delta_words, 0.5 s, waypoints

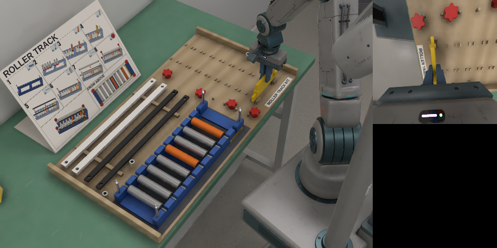R 215 1191 1225, 0 100 0, -81 0 59, 7. Base. Camera 2088, -3 76 65, 100 4 0

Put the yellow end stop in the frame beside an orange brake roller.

R left 56 up 85 near 51 cw 30 close 7 B500500500
